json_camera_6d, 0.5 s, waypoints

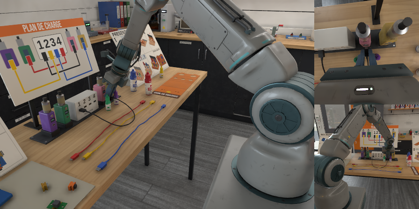R -201 -42 963, -43 71 56, 43 -38 82, 11. Base. Camera 427, 0 -91 -42
{"arm": {"position": [-0.201, -0.042, 0.963], "rotation": [-0.794, -0.591, 0.142, 0.429, -0.380, 0.819], "gripper": 0.011}, "base": [0.000, 0.000, 0.000]}

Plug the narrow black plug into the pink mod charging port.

{"arm": {"position": [-0.217, -0.045, 0.970], "rotation": [-0.794, -0.591, 0.142, 0.430, -0.380, 0.819], "gripper": 0.006}, "base": [0.000, 0.000, -0.001]}
